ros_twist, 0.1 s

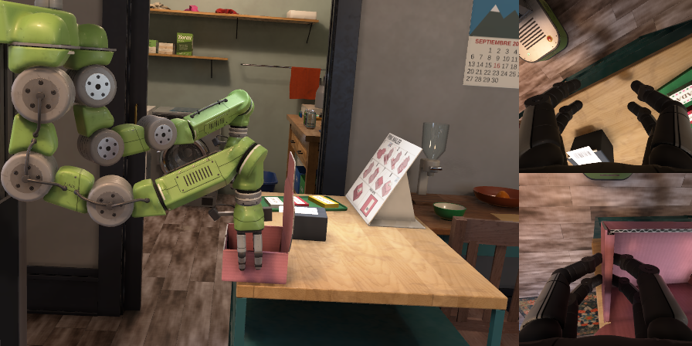R 525 -108 898, 9 10 -99, -1 100 10, 4, tips 18 -9 146, 18 10 146, -18 9 146, -18 -10 146. L 489 484 966, -1 -1 -100, 50 87 -1, 72, tips 18 44 147, 18 -44 146, -18 -44 147, -18 44 146. Base. Camera 459 -1463 1364, 5 98 -18, 100 -4 6

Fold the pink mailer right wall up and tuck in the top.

right_twist: {linear: {x: 0.000, y: 0.000, z: 0.000}, angular: {x: 0.00, y: 0.00, z: 0.00}}
right_gripper: {position: 0.000}
right_thumb: {thumb_x: 0.000, thumb_y: 0.000, thumb_z: 0.000}
right_index: {index_x: 0.000, index_y: 0.000, index_z: 0.000}
right_middle: {middle_x: 0.000, middle_y: 0.000, middle_z: 0.000}
right_ring: {ring_x: 0.000, ring_y: 0.000, ring_z: 0.000}
left_twist: {linear: {x: -0.033, y: 0.214, z: -0.016}, angular: {x: 0.05, y: 0.00, z: -0.34}}
left_gripper: {position: 0.072}
left_thumb: {thumb_x: 0.000, thumb_y: 0.000, thumb_z: 0.000}
left_index: {index_x: 0.000, index_y: 0.000, index_z: 0.000}
left_middle: {middle_x: 0.000, middle_y: 0.000, middle_z: 0.000}
left_ring: {ring_x: 0.000, ring_y: 0.000, ring_z: 0.000}
cmd_vel: {linear: {x: 0.000, y: 0.000}, angular: {z: 0.00}}
